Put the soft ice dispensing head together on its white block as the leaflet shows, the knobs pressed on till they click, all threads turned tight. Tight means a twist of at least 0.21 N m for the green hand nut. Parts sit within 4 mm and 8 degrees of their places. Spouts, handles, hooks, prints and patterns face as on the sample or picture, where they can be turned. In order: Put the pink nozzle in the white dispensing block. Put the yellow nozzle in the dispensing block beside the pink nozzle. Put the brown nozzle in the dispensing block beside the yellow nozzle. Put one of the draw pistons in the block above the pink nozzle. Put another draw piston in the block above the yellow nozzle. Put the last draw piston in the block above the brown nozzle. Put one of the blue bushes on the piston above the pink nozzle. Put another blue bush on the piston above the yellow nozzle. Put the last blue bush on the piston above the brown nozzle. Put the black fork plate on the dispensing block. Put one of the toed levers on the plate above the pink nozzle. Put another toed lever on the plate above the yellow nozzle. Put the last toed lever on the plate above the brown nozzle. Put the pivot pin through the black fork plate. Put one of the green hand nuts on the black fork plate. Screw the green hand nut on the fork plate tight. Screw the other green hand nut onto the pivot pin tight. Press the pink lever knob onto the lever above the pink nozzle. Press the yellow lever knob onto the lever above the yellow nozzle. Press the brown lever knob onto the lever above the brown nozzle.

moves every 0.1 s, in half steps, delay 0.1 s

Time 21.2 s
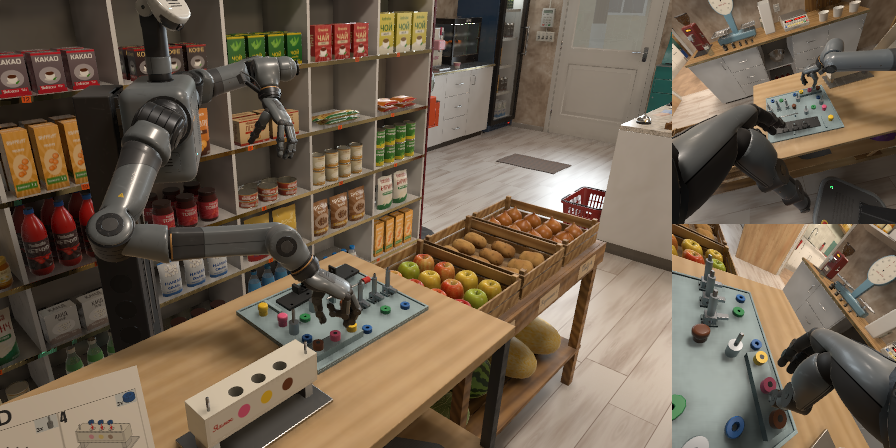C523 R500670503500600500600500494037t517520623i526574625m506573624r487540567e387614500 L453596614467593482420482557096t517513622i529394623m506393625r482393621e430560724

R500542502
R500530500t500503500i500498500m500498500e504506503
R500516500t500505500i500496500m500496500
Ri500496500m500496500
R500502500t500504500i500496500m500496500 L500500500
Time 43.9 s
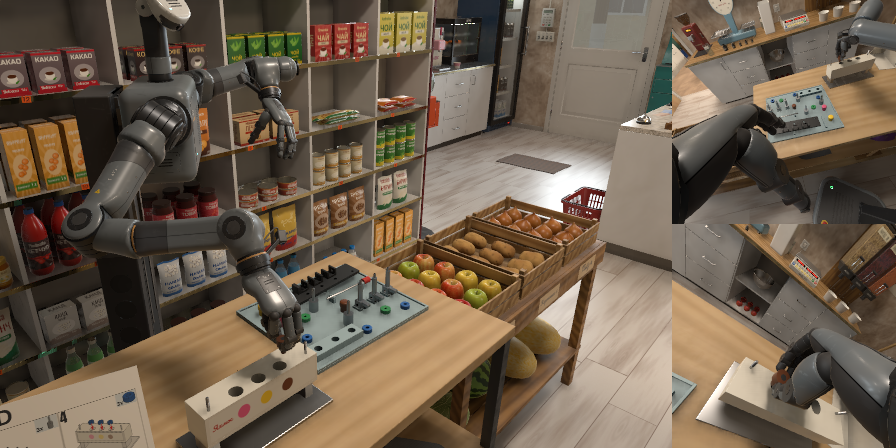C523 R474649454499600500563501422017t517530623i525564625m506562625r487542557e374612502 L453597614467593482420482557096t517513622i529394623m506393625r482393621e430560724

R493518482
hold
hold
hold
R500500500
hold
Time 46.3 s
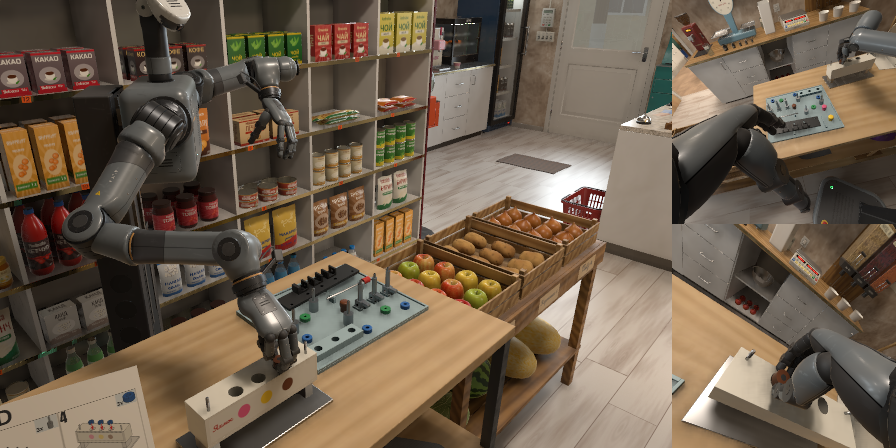C523 R473656453500600500563500422017t517530623i525564625m506562625r487542557e373613503 L453597614467593482420482557096t517513622i529394623m506393625r482393621e430560724

Rt500499500i500501500m500501500r500499500
Ri500501500r500499500
Rt500499500i500502500m500502500
Rt500498500i500502500m500502500
Rt500495500i500505500m500506500r500500501
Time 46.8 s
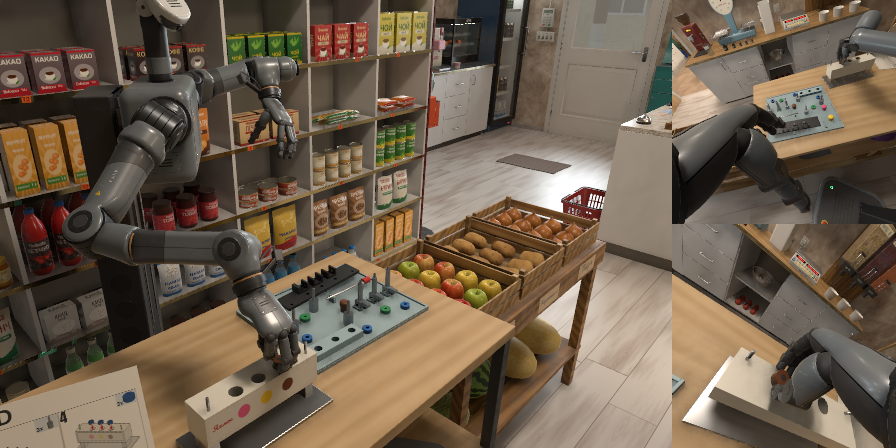C523 R474656453500600500563500422021t517528624i525566625m506565625r487542557e373613503 L453597614467593482420482557096t517513622i529394623m506393625r482393621e430560724

Rt500493500i501506500m500508500r500499505
Rt500495500r500499505
Rt500498500i500502500m500503500r500499506
R500498502r500500505
R500482510r500500504
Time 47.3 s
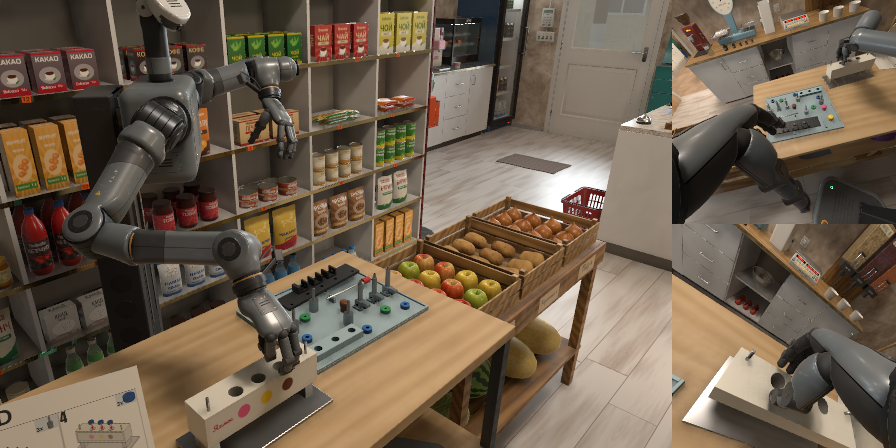C523 R474656453500600500563500422035t517521624i526572625m506573625r487540564e373613503 L453597614467593482420482557096t517513622i529394623m506393625r482393621e430560724

R502462523
R507454552
R510458581t500498500i500502500m500501500
R512472600m500502500
R515484606e503508505
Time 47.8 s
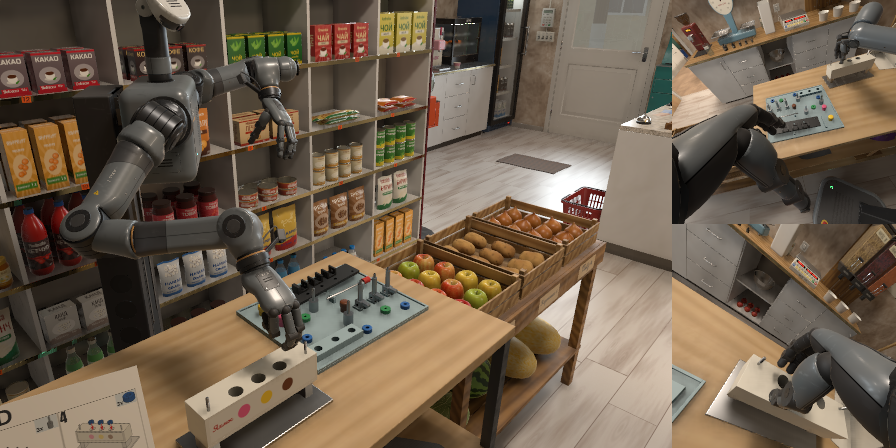C523 R476646469500600500563500422037t517520624i526574625m506574625r487540566e372614504 L453597614467593482420482557096t517513622i529394623m506393625r482393621e430560724

R517494609e509510504
R517500609e517514505
R515506608e523518508
R515512608e530518505
R515518608500500502500e536520505
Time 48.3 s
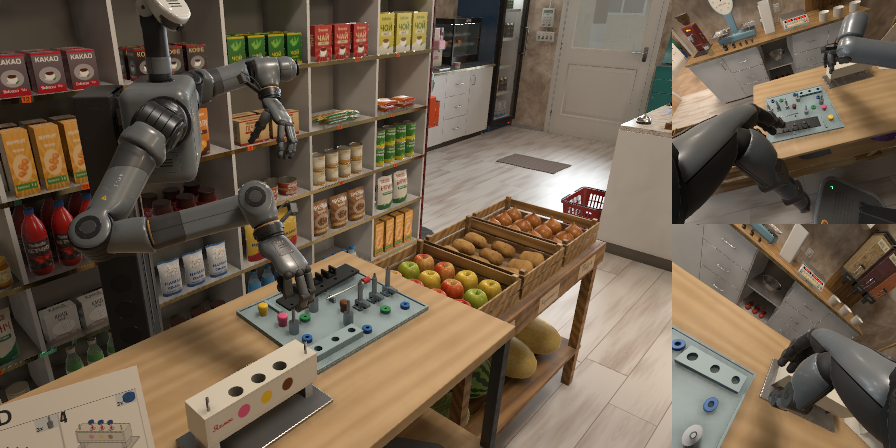C523 R480646496500600499562499422038t517520624i526574625m506575625r487540566e376618506 L453597614467593482420482557096t517513622i529394623m506393625r482393621e430560724

R517520609e541524508
R515526604e545526512
R516534603e546528517
R515542598502500500500e545530522
R513548594e542532528
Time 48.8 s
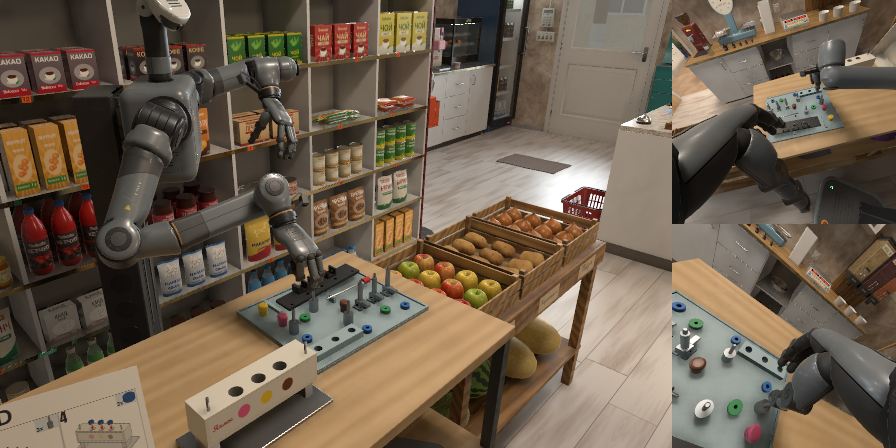C523 R484654524500600499562499422038t517520624i526574625m506575625r487540566e388625509 L453597614467593482420482557096t517513622i529394623m506393625r482393621e430560724

R510554577e531528528
R508554556e520520524
R504548533e509512516
R501538514
R499522504
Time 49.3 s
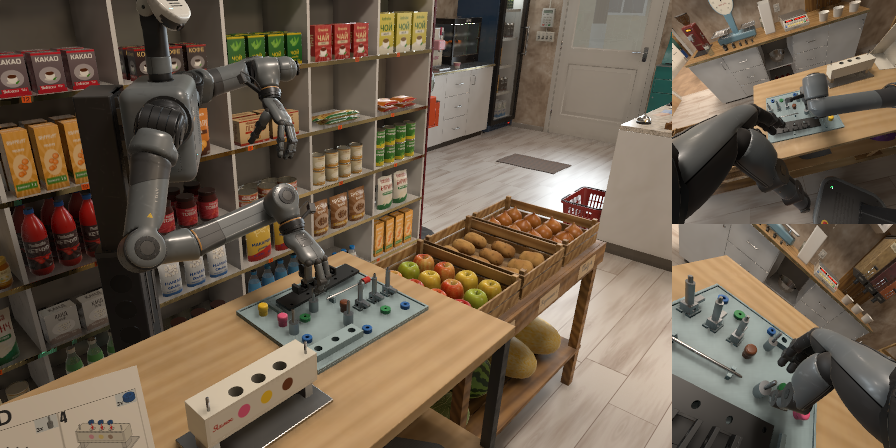C523 R486667540500600499562499422038t517519624i526574625m506575625r487540566e393630515 L453597614467593482420482557096t517513622i529394623m506393625r482393621e430560724

hold
hold
hold
hold
R500512500
R500524500
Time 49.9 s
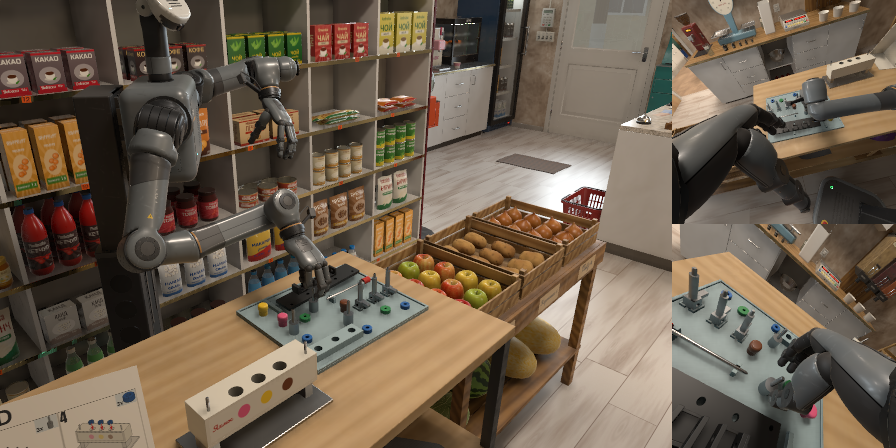C523 R486670540500600499562500422038t517519624i526574625m506575625r487540566e393630515 L453597614467593482420482557096t517513622i529394623m506393625r482393621e430560724

R500532498
R500532500
R500528500
R500520500t500504500i500497500m500496499
R500512500t500506500i500495500m500494499
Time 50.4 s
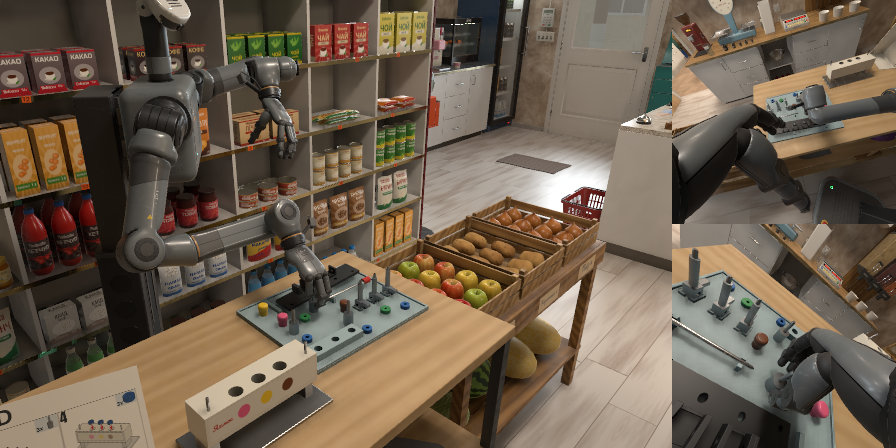C523 R486677540499600499562500422038t517520624i526574625m506574625r487540566e392630516 L453597614467593482420482557096t517513622i529394623m506393625r482393621e430560724

Rt500506500
Rt500505500i500495500m500495500
R500500500t500504500i500495500m500496500
Rt500504500i500495500m500496500
Rt500504500i500495500m500496500
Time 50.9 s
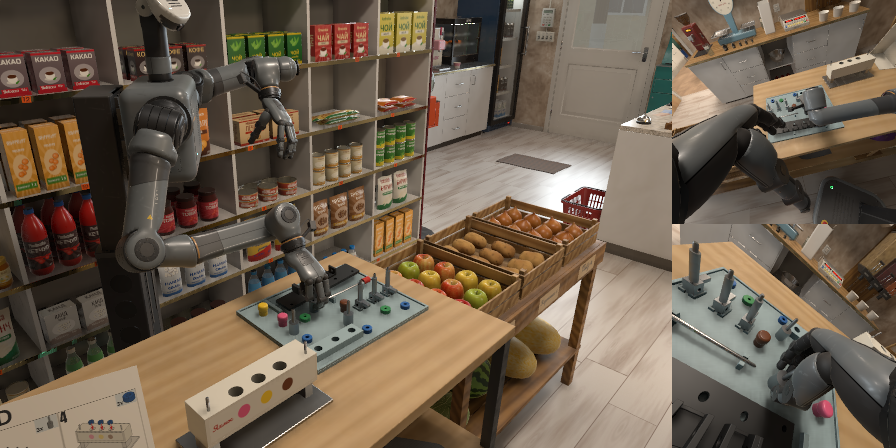C523 R486678540500600499562500422021t517528624i525566625m506566624r487540566e392631516 L453597614467593482420482557096t517513622i529394623m506393625r482393621e430560724

Rt500502500i500495500m500496500
Rt500505499i500498500m500499500
Rt502515496i500494498m500495498r500500498
Rt503524492i499490496m500491496r500500497
R500500500500502500500t503526490i499487495m500489495
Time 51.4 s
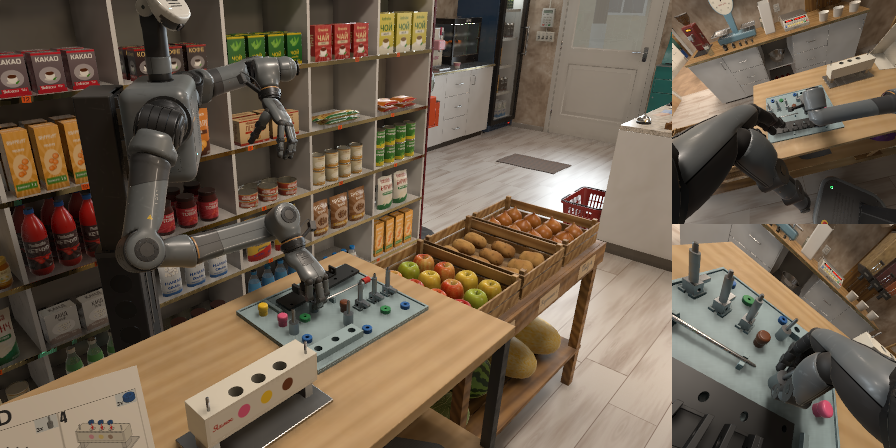C523 R486678540500600499562500422017t517530624i525564625m506564625r487540565e392631516 L453597614467593482420482557096t517513622i529394623m506393625r482393621e430560724

R500500500t503526490i499486495m500488494r500500497
Rt503525491m500488495r500500497
hold
Rr500500497
R500496500
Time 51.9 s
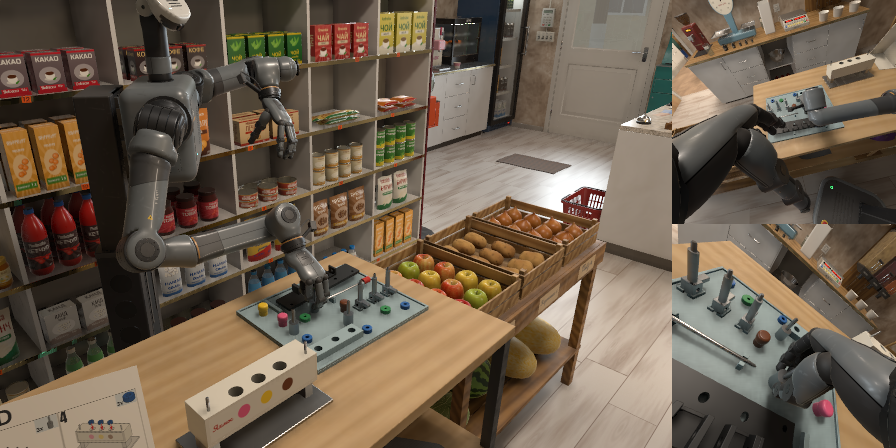C523 R486678540500600499562500421016t517531623i525564624m506564624r487540561e392631516 L453597614467593482420482557096t517513622i529394623m506393625r482393621e430560724

R498476498e502494490
R498450491r500501498
R493428474500502500500
R486418455500504500500
R479420435500506500500r500501499
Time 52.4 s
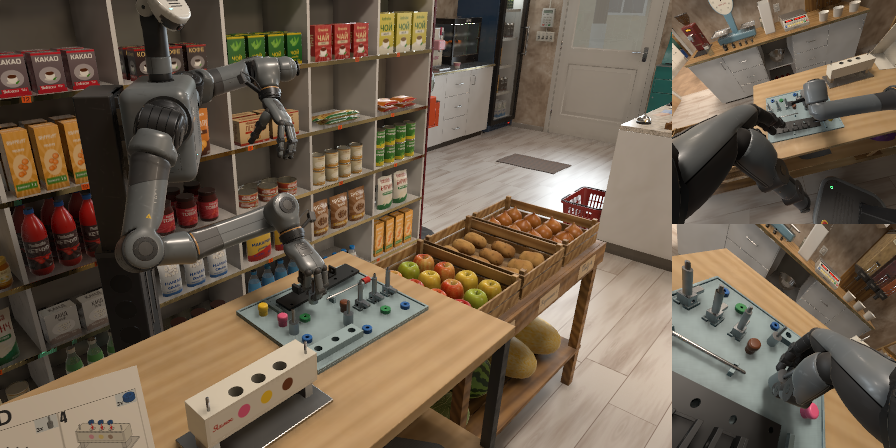C523 R485664535500600500560500420016t517531623i525564624m506564624r487541557e390628513 L453597614467593482420482557096t517513622i529394623m506393625r482393621e430560724

R474432420498506500500e463468471
R472444407498506500500e454464471
R473452404500506500500e451468479
R471460401e449470489
R472468399500504502500e452474493
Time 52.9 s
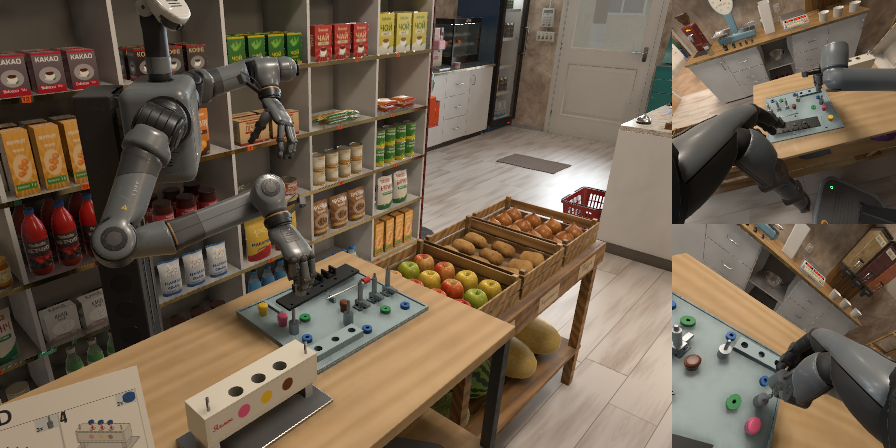C523 R478650513500600500557500418016t517531623i525564624m506564624r486542557e378620507 L453597614467593482420482557096t517513622i529394623m506393625r482393621e430560724

R470474395498506500500e456476498
R470478395498506500500e460478499
R468484395498506500500e465480500
R469488393498508500500e471484501
R469492393500506500500e478484500
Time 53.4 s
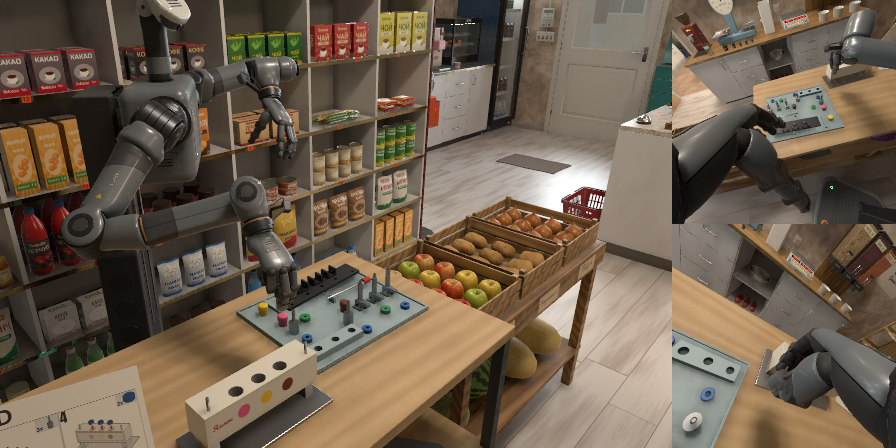C523 R470644485500600500552500415016t517531623i525564624m506564624r486542557e367614507 L453597614467593482420482557096t517513622i529394623m506393625r482393621e430560724

R471494393500506500500e484484497
R471498393498506500500
R471502393498506500500
R468508395498506500500
R470514399498506500500
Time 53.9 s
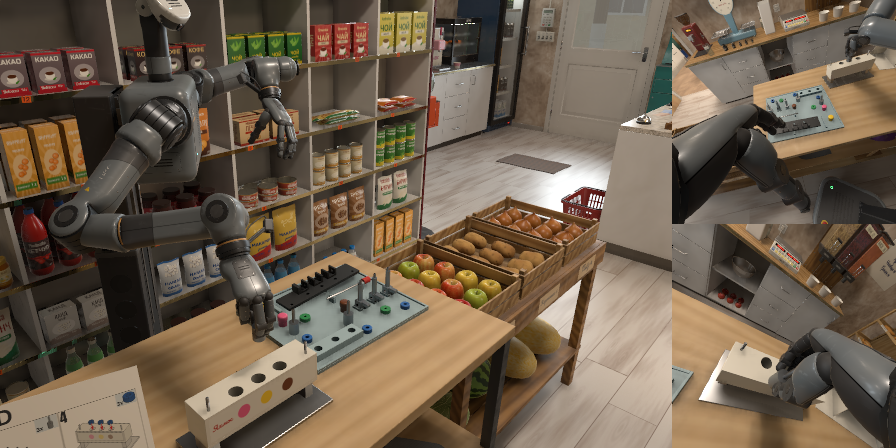C523 R461644453500600500547500412016t517531623i525564624m506564624r486542557e365611506 L453597614467593482420482557096t517513622i529394623m506393625r482393621e430560724

R475520412e506490489
R480526429500504500500e508492489
R486528453
R493526474498502500500
R498516491
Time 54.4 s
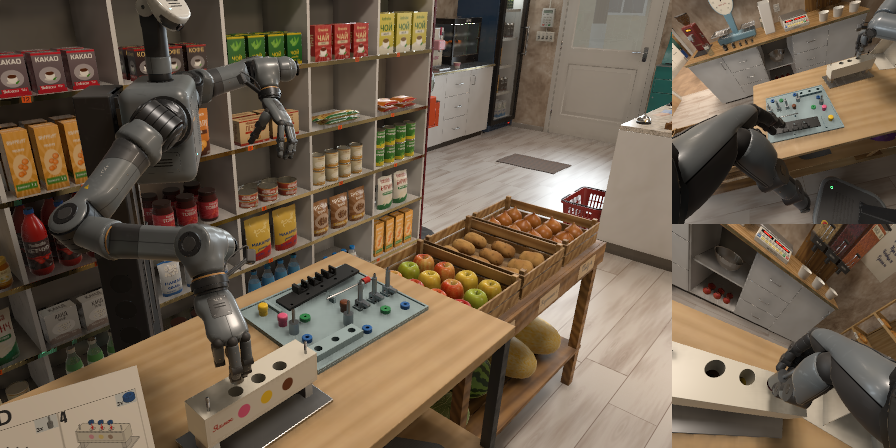C523 R456650436499600500545500411016t517531623i525564624m506564624r486542557e367610504 L453597614467593482420482557096t517513622i529394623m506393625r482393621e430560724

hold
hold
hold
R500500500
Rt503529488i499484494m500486493
Rt504535484i498481493m500483492
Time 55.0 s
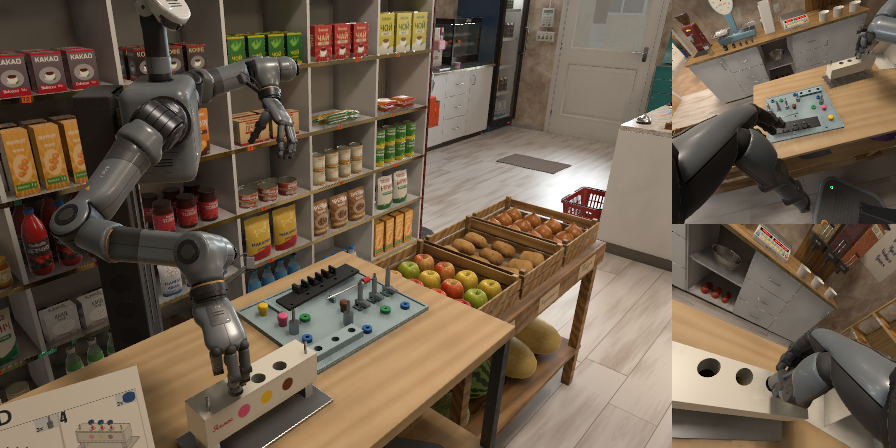C523 R456651436499600499545500410016t517531623i525564624m506564624r486542557e367610504 L453597614467593482420482557096t517513622i529394623m506393625r482393621e430560724

R498500500498500500500i498480493m500482492r500501500
R498502500
R500506502t506535483
R500508502
R500510500
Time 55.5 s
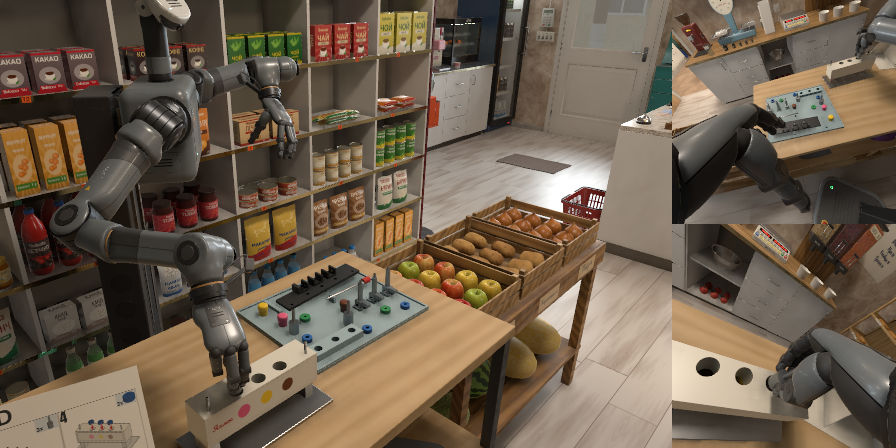C523 R456652436500600499545499410015t516532623i525563625m506564624r486543557e367611505 L453597614467593482420482557096t517513622i529394623m506393625r482393621e430560724

R500512500
R500514500
R500518500
R500520500
R498522500
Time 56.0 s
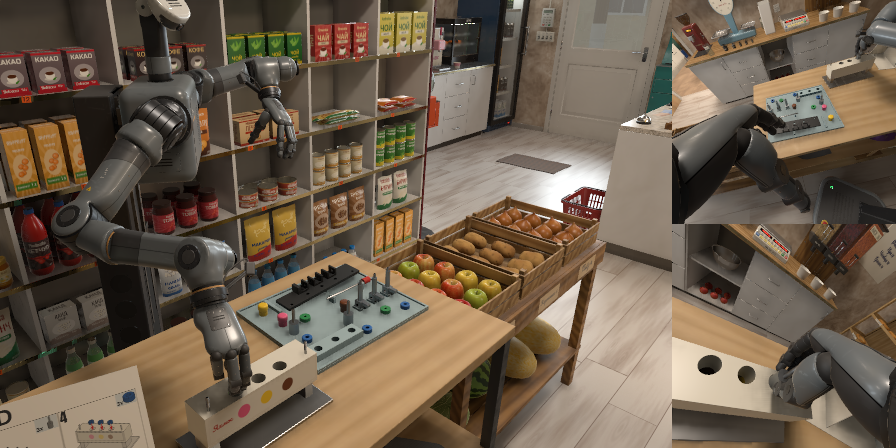C523 R456654436500600498545498411015t516532623i525563625m506564624r486543557e367612505 L453597615467593482420483557096t517513622i529394623m506393625r482393621e430560724

R498524500
hold
hold
hold
R498510500t503518494i499489497m500490496
R500502500t500501500i500499500m500499500
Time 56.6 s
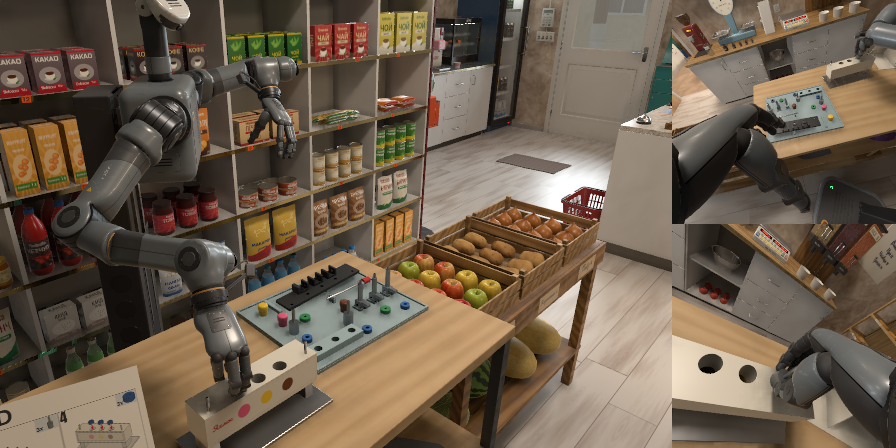C523 R456654436500600498545498411016t516531623i525564625m506564624r486543557e367612505 L453597615467593482420482557096t517513622i529394623m506393625r482393621e430560724

R500500500t500499500i500501500m500501500
R500498500t500499500i500502500m500502500
R498482502t500499500i500502500m500502500
R500462500t500499500i500502500m500502500
R500442498t500492500i501508500m500508500r500498504
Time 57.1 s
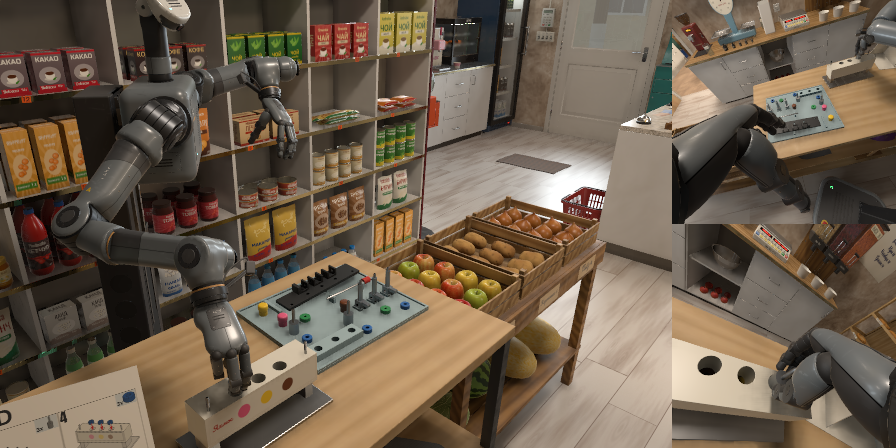C523 R456650436500600498544499410022t516529623i525567625m506567625r486543557e367611504 L453597614467593482420482557096t517513622i529394623m506393625r482393621e430560724

R501436494t501492500i501506499m500507500r500498506e501474482
R508450481m500503500r500498507e510474477
R514472468t501498500r500499505
R514494470r500499504
R508508479
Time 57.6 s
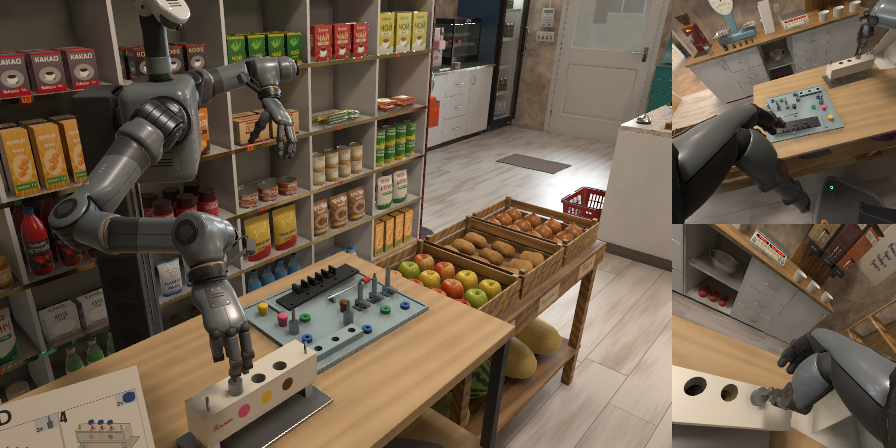C523 R458640430499600499544499410035t517521623i526573624m506572625r487540566e371606499 L453597614467593482420482557096t517513622i529394623m506393625r482393621e430560724

R504516491
R500516498
R497518504
R497528504t500501500
R498538500
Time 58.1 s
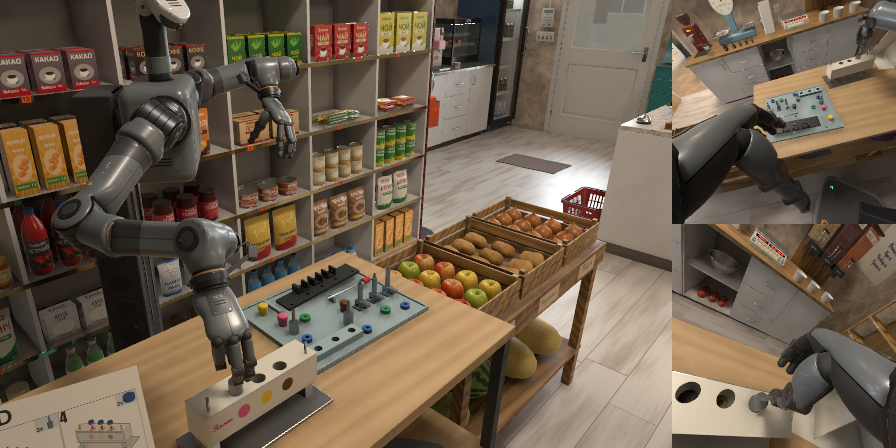C523 R459643430500600498545498411034t516522623i526573624m506572625r487540566e372607500 L453596615467593482420483557096t517513622i529394623m506393625r482393621e430560724

R498548498
R499550496
R499548496t501499501
R498544498
R498540500t501499501
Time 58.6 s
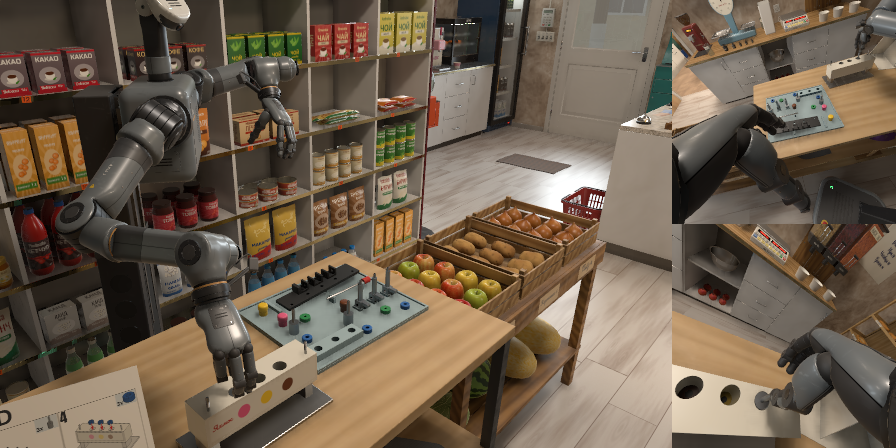C523 R459649430500600499545499411034t516522623i526573624m506572625r487540566e372609501 L453597615467593482420483557096t517513622i529394623m506393625r482393621e430560724

R498538498
R498534498t501498501
R498528498
Rt502498501
hold
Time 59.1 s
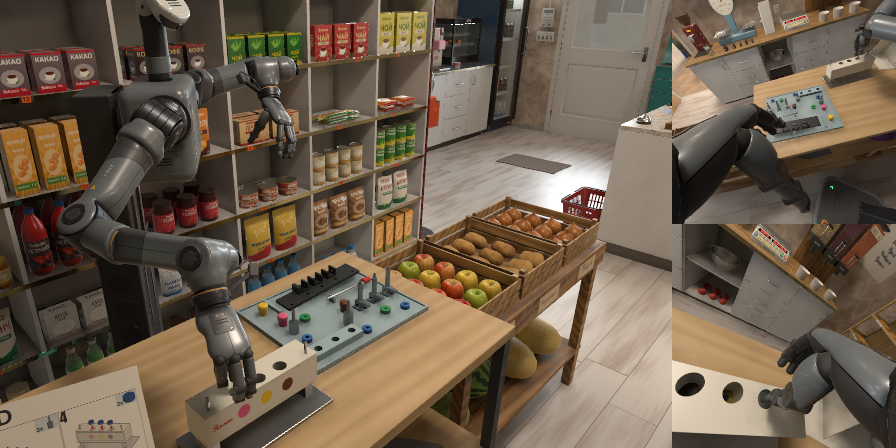C523 R458651430500600499545499411034t516522623i526573624m506572625r487540566e372610501 L453597615467593482420483557096t517513622i529394623m506393625r482393621e430560724

hold
R498504498t502495501i500502500m500502500
R502482502500500500500t503494501
R516464525498494500500m500502500e489488496
R528454558498488500500t500499500
R537468584500484500500t498502500
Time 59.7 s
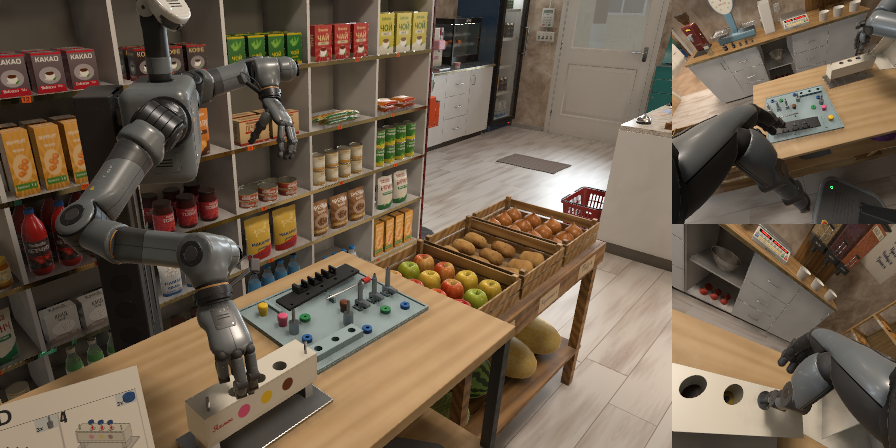C523 R461647433499600499547499412041t519517624i526575624m506574625r487540566e371608501 L453597614467593482420482557096t517513622i529394623m506393625r482393621e430560724

R545486598500478500500t498502499
R549500596500476500500
R550508595500476500500e504502501
R550512595502476500500
R549510596502476500500
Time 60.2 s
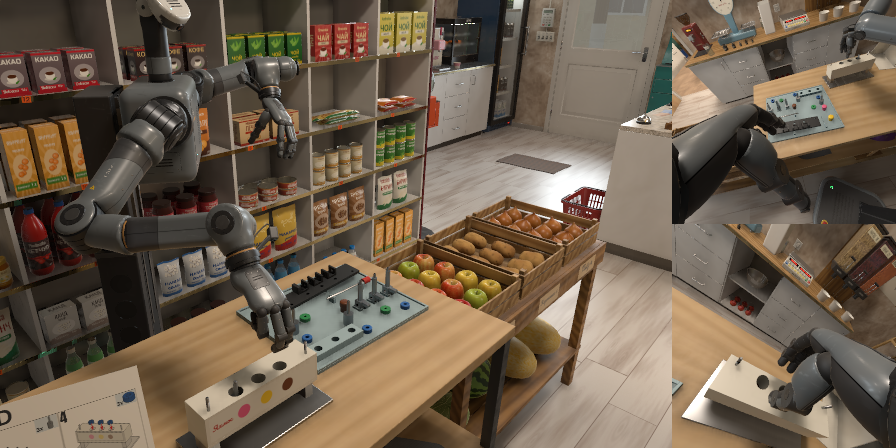C523 R473645458499600498564499423039t517519623i526575624m506574625r487540566e371610501 L453597614467593482420482557096t517513622i529394623m506393625r482393621e430560724

R549510598502476500500
R547514598500476500500
R549516596500476500500
R548518594502476500500
R548522594502476498500e536508494
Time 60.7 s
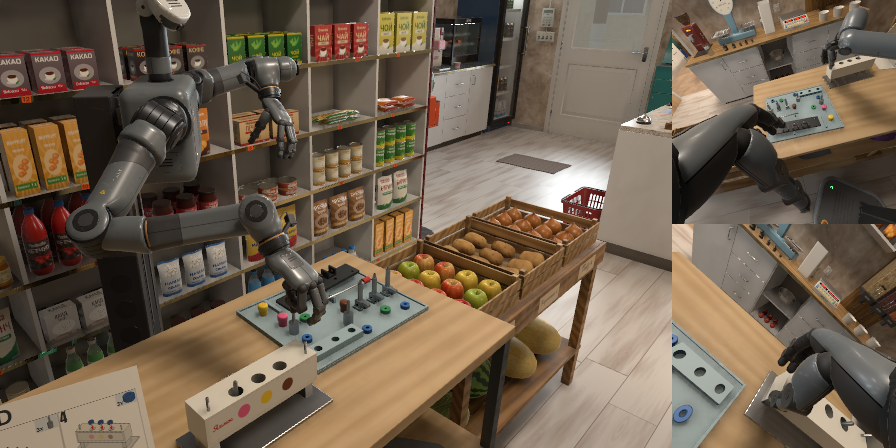C523 R487648485499600498580499439039t517519623i526575624m506574625r487540566e379613501 L453597614467593482420482557096t517513622i529394623m506393625r482393621e430560724

R548524594500476498500
R548526594500476500500
R546530592502476500500
R545536589502476500500
R543540585500478500500
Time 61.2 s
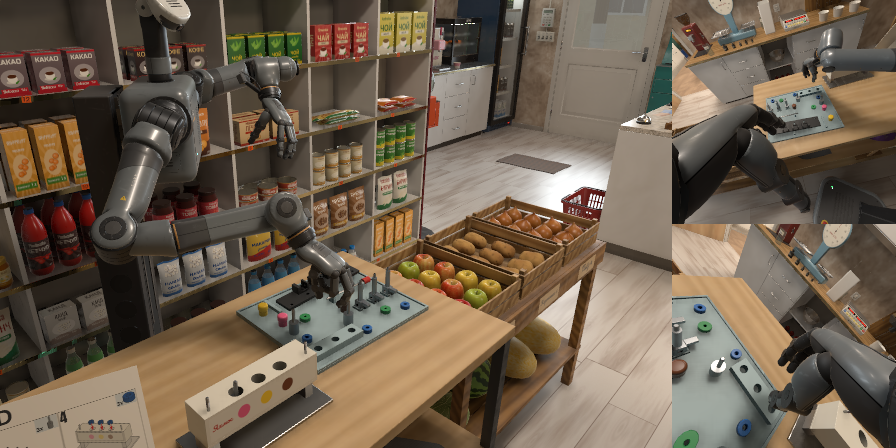C523 R500656510499600499591500459039t517519623i526575624m506574625r487540566e391617501 L453597614467593482420482557096t517513622i529394623m506393625r482393621e430560724

R538542572500480498500
R527544554502484498500
R516540533502488500500
R507532518
R503518507
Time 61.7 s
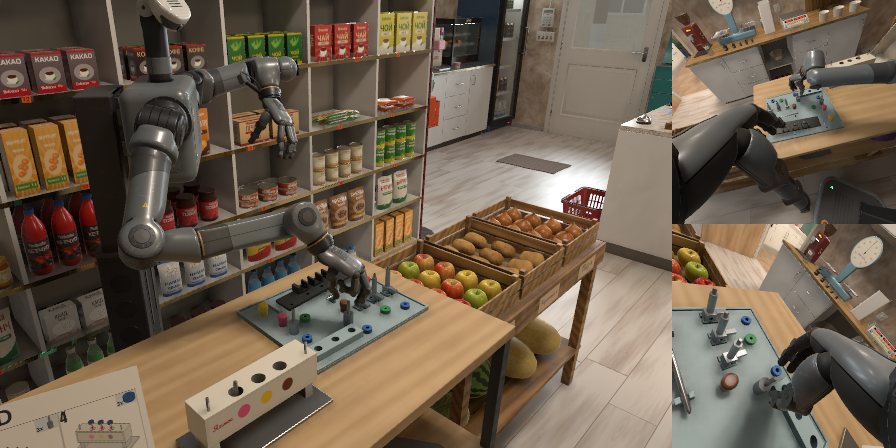C523 R508668525499600499596500473039t517519623i526575624m506574625r487540566e399621504 L453597614467593482420482557096t517513622i529394623m506393625r482393621e430560724

R500506500500500498500
hold
hold
R500512500
R500526500502500500500
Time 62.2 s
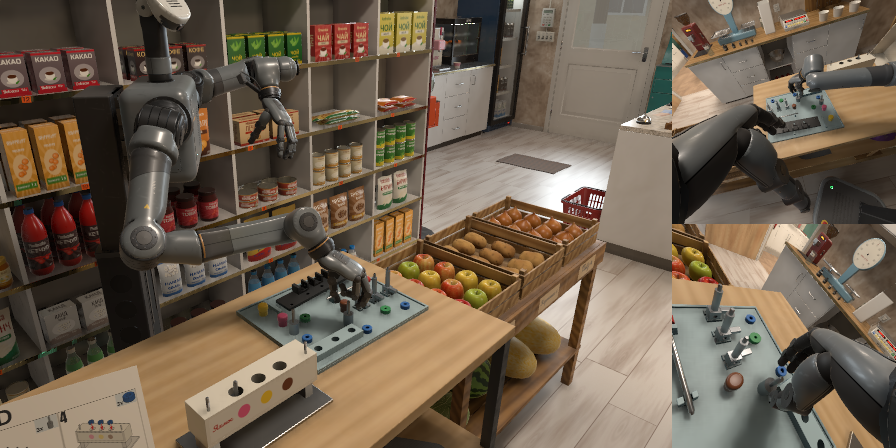C523 R508669525500600499596500473039t517519623i526575624m506574625r487540566e398622505 L453597614467593482420482557096t517513622i529394623m506393625r482393621e430560724

R500534500
R500536500
R500530500e501502504
R500522500t500502500i500498500m500497500
R500512502t500504500i500496500m500495500
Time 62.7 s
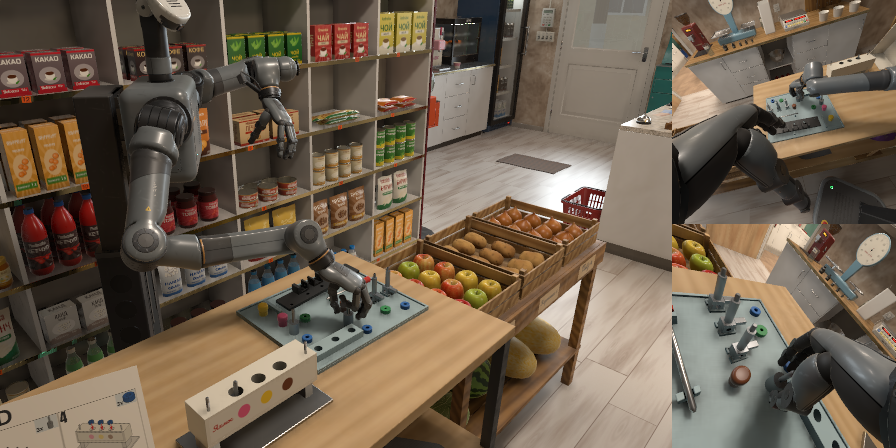C523 R508677525500600500596500473039t517519623i526575624m506574625r487540566e398623506 L453596614467593482420482557096t517513622i529394623m506393625r482393621e430560724

Rm500495500
R500500500t500504500i500496500m500495500
Rt500503500i500496500m500495500
Rt500503500m500495500
Rt500504500i500496500m500495500
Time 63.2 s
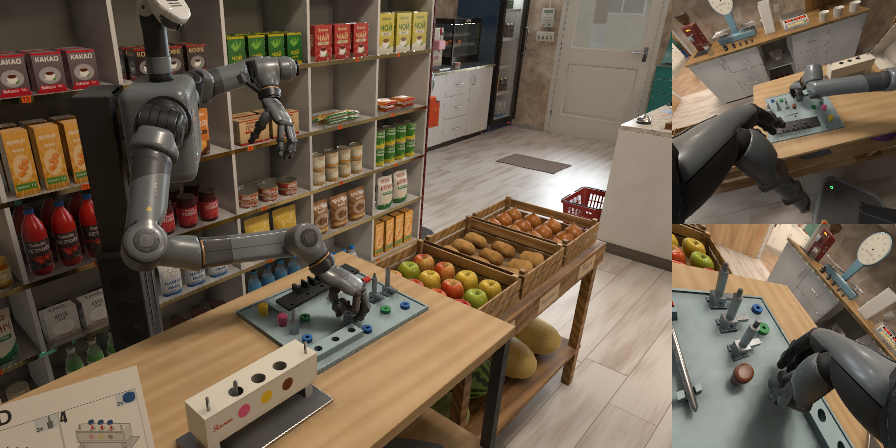C523 R508678525500600500596500473027t517524623i525568624m506566625r487540566e398623507 L453597614467593482420482557096t517513622i529394623m506393625r482393621e430560724

Ri500496500m500495500
Rt500504500m500495500
Rt500499500i500496500m500500499
Ri500496500
Ri500496500m500500499
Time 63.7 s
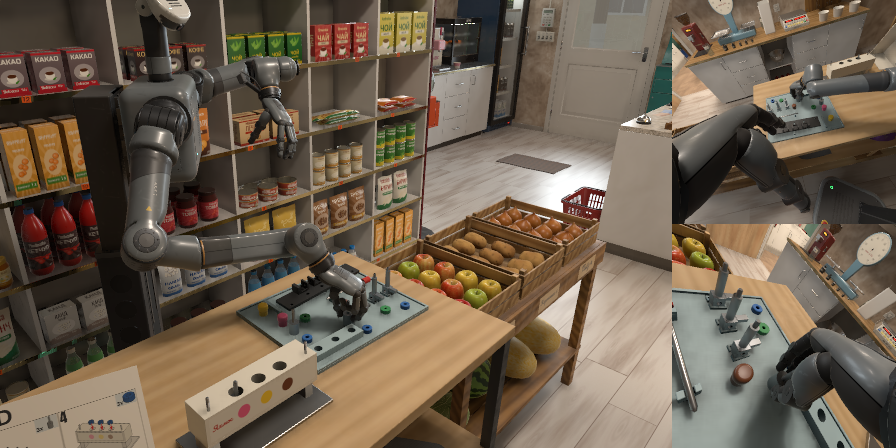C523 R508678525500600500596500473021t517526624i525563624m506563625r487540566e398623507 L453597614467593482420482557096t517513622i529394623m506393625r482393621e430560724

Rt500506499i500499500m500497499
Rt501515497i500497499m500494498r500501498
Rr500500497
Rt501514497i500494498m500493498r500500497
R500496498t502517495i499492497m500491497r500500497
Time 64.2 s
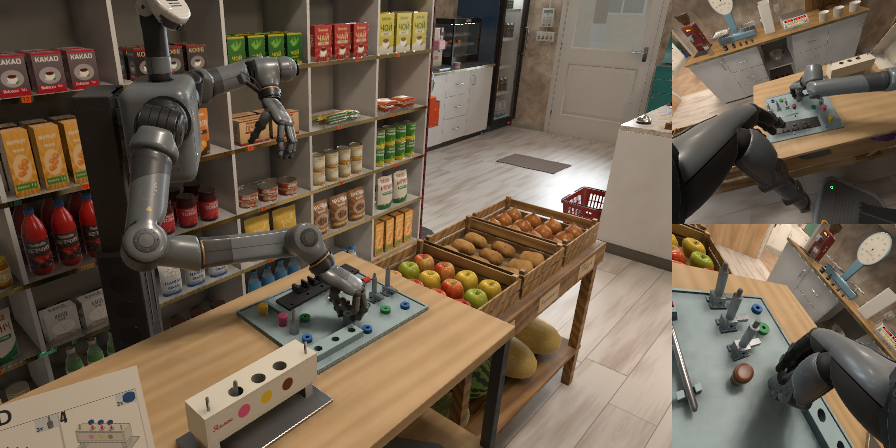C523 R508678525500600500596500473017t517528623i525562625m506562624r487540564e398623507 L453597614467593482420482557096t517513622i529394623m506393625r482393621e430560724

R498478498500496500500r500500497
R496454491500492500500t502518495i499491497m500490496r500500497
R485434473500484500500r500500497
R476424455500476500500
R466428439500470500500t502519494m500489496r500501498
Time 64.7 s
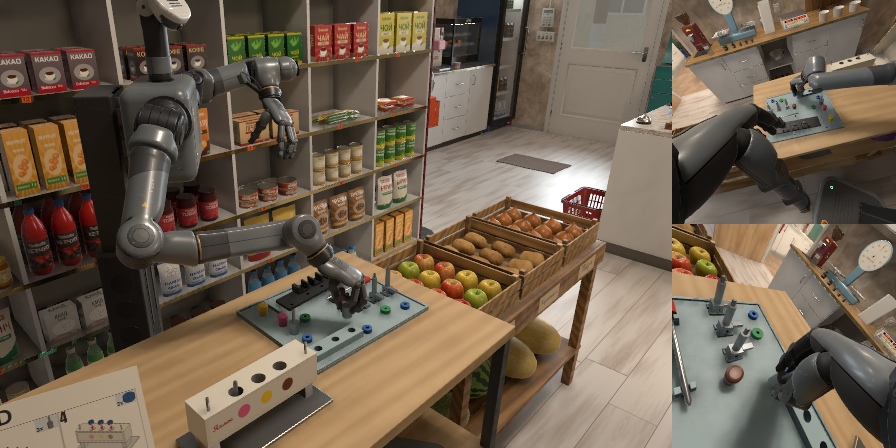C523 R506667521500600499598500482017t517529623i525562624m506562624r487540559e394614499 L453597614467593482420482557096t517513622i529394623m506393625r482393621e430560724

R459436425500468500500t502522493i499489497m500488495r500501498
R454448416500466502500t502524491i499488496m500487494
R455456414500466502500t503525491i499487495r500501499
R453464410500468500500
R453470410500468500500r500501499
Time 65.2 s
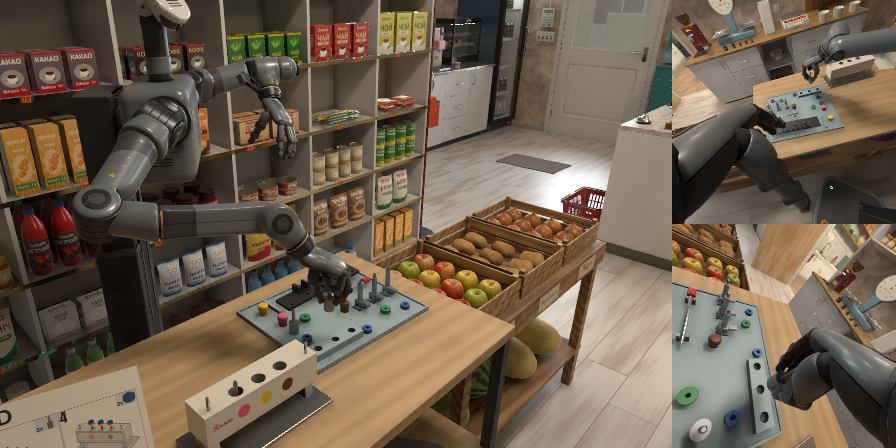C523 R494652500500600499599500512016t517529623i525562624m506561624r487542557e381593490 L453597614467593482420482557096t517513622i529394623m506393625r482393621e430560724

R452474408500468502500
R452478408500468502500
R450482407502468500500
R450486405502466500500
R450488405500466502500
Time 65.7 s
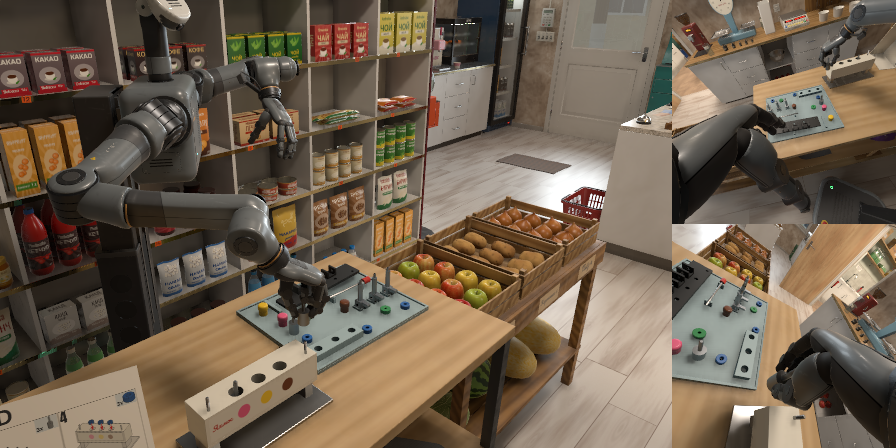C523 R481646475500600500591500541016t517529623i525562624m506561624r486543556e377589490 L453597614467593482420482557096t517513622i529394623m506393625r482393621e430560724

R450492405500466502500
R452498408500468502500
R453504410500470500500
R459512421500474502500
R468520439500480502500
